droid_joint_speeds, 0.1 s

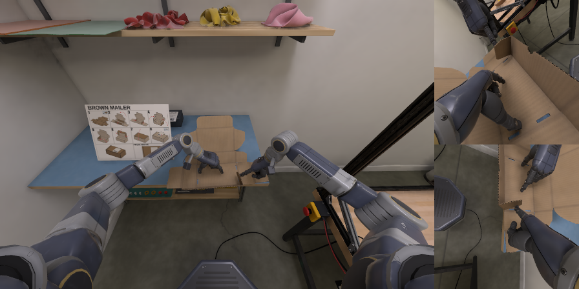R joints 49 63 -83 90 67 -86 -23, 459 -211 862, -21 -38 -90, 44 79 -43, 0, tips 24 84 87, 30 149 90, 5 40 64, -10 37 59, -21 37 54. L joints 22 60 -77 58 92 -65 -66, 537 27 814, 1 -1 -100, 1 100 -1, 69, tips 16 12 122, 15 -101 125, 6 -44 74, -10 -40 66, -21 -39 60. Torso joints 575. Base. Head 0 45. Camera 114 -1 1439, 71 0 -71, 0 -100 0

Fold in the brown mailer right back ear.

[-0.24, 0.28, 0.17, -0.62, 0.24, -0.01, -0.34, 1.00, 0.000, 0.000, 0.000, 0.000, -0.027, 0.039, 0.000, 0.000, 0.000, 0.000, 0.000, 0.000, 0.000, 0.000, 0.000, -0.02, 0.00, 0.01, -0.04, 0.01, 0.00, -0.03, 0.44, 0.000, 0.000, 0.000, 0.000, 0.000, 0.000, 0.000, 0.000, 0.000, 0.000, 0.000, 0.000, 0.000, 0.000, 0.000, 0.004, 0.000, 0.000, 0.00, 0.00, 0.00]
